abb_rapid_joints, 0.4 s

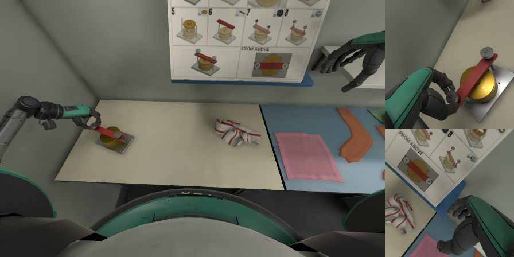R joints 12 61 19 119 69 -93 9, 419 -377 1193, 0 1 -100, 98 18 0, 65, tips 15 7 124, 21 86 126, 4 86 125, -13 87 122, -28 89 109. L joints 7 52 2 70 85 -67 -65, 439 490 894, 0 0 -100, -76 64 0, 23, tips 14 -27 124, 24 -66 125, 6 -65 125, -10 -42 56, -22 -42 51. Torso joints 385. Base. Head 2 55. Camera 79 4 1431, 55 2 -83, 4 -100 0
T_ROB_R: MoveAbsJ [12.2,60.9,19.2,118.9,69.1,-92.9,9.1], vmax, fine, tool0;
T_ROB_R: g_MoveTo 64.6;
T_ROB_R: Set_thumb [14.9,6.7,124.2];
T_ROB_R: Set_index [20.9,86.3,125.5];
T_ROB_R: Set_middle [3.8,86.3,125.4];
T_ROB_R: Set_ring [-12.8,86.9,121.7];
T_ROB_R: Set_little [-27.7,88.7,109.4];
T_ROB_L: MoveAbsJ [6.9,52.2,1.9,70.4,84.7,-66.5,-65.2], vmax, fine, tool0;
T_ROB_L: g_MoveTo 22.8;
T_ROB_L: Set_thumb [14.1,-27.3,124.4];
T_ROB_L: Set_index [23.8,-65.5,125.0];
T_ROB_L: Set_middle [6.2,-64.7,124.8];
T_ROB_L: Set_ring [-9.8,-42.3,56.2];
T_ROB_L: Set_little [-21.9,-41.9,51.1];
Set_torso [385.0];
Set_base [0.0,0.0,0.0];
Set_head [2.2,55.4];

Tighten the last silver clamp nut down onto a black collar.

T_ROB_R: MoveAbsJ [12.6,61.2,18.9,118.7,69.2,-92.9,9.1], vmax, fine, tool0;
T_ROB_R: Set_thumb [14.6,6.3,123.9];
T_ROB_R: Set_index [20.8,85.8,125.5];
T_ROB_R: Set_middle [3.8,86.0,125.1];
T_ROB_R: Set_ring [-13.0,87.4,121.7];
T_ROB_R: Set_little [-27.6,88.8,109.6];
T_ROB_L: MoveAbsJ [-8.3,46.4,11.9,90.8,52.6,-53.4,-9.4], vmax, fine, tool0;
T_ROB_L: g_MoveTo 28.2;
T_ROB_L: Set_thumb [14.8,-25.0,124.5];
T_ROB_L: Set_index [24.0,-68.5,125.0];
T_ROB_L: Set_middle [6.2,-68.0,124.5];
T_ROB_L: Set_ring [-9.3,-41.3,55.9];
T_ROB_L: Set_little [-21.3,-41.1,51.3];
Set_torso [383.8];
Set_base [0.1,0.0,0.0];
